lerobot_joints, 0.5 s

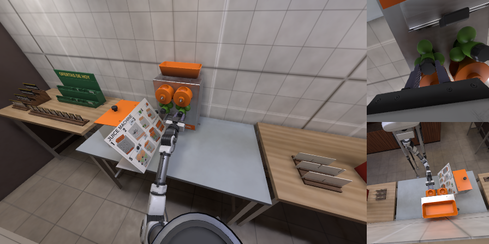R joints -75 26 60 108 -37 -29 13, 864 197 226, 100 -2 1, 2 100 5, 36. Torso joints 674. Base. Camera 252 20 714, 74 19 -65, 24 -97 0
{"j1.pos": -75.4, "j2.pos": 25.9, "j3.pos": 60.4, "j4.pos": 108.1, "j5.pos": -37.5, "j6.pos": -28.9, "j7.pos": 13.1, "grip.pos": 33, "t1.pos": 673.6, "forward.pos": 0.0, "left.pos": 0.0, "turn_left.pos": 0.0}

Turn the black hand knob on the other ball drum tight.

{"j1.pos": -84.8, "j2.pos": 40.2, "j3.pos": 79.1, "j4.pos": 107.7, "j5.pos": -21.1, "j6.pos": -22.0, "j7.pos": 46.8, "grip.pos": 25, "t1.pos": 674.3, "forward.pos": -0.2, "left.pos": 0.0, "turn_left.pos": 0.0}
